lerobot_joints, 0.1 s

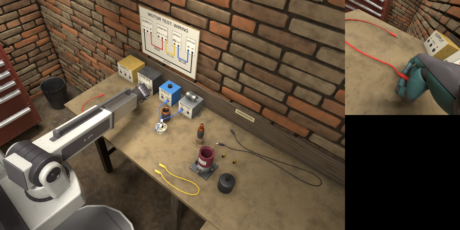R joints -14 75 167 40 -67 -69, 644 270 846, -16 5 -99, 29 96 0, 0, tips 18 34 104, 19 62 105, 7 33 75, -8 30 67, -18 31 60. Torso joints 704. Base. Camera 23 -653 1957, 50 46 -74, 69 -73 1
{"j1.pos": -13.6, "j2.pos": 75.4, "j3.pos": 167.3, "j4.pos": 39.7, "j5.pos": -67.5, "j6.pos": -69.3, "grip.pos": 0, "thumb_x.pos": 17.6, "thumb_y.pos": 33.8, "thumb_z.pos": 103.5, "index_x.pos": 18.8, "index_y.pos": 61.7, "index_z.pos": 105.1, "middle_x.pos": 7.0, "middle_y.pos": 32.6, "middle_z.pos": 74.9, "ring_x.pos": -7.8, "ring_y.pos": 29.9, "ring_z.pos": 66.6, "little_x.pos": -18.1, "little_y.pos": 30.9, "little_z.pos": 59.6, "t1.pos": 704.2, "forward.pos": 0.0, "left.pos": 0.0, "turn_left.pos": 0.0}

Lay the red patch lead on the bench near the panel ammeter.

{"j1.pos": -13.6, "j2.pos": 75.4, "j3.pos": 167.3, "j4.pos": 39.7, "j5.pos": -67.5, "j6.pos": -69.3, "grip.pos": 8, "thumb_x.pos": 17.6, "thumb_y.pos": 28.8, "thumb_z.pos": 103.5, "index_x.pos": 17.8, "index_y.pos": 67.7, "index_z.pos": 105.1, "middle_x.pos": 6.0, "middle_y.pos": 34.5, "middle_z.pos": 82.9, "ring_x.pos": -8.8, "ring_y.pos": 31.9, "ring_z.pos": 71.6, "little_x.pos": -17.1, "little_y.pos": 30.9, "little_z.pos": 65.6, "t1.pos": 704.2, "forward.pos": 0.0, "left.pos": 0.0, "turn_left.pos": 0.0}
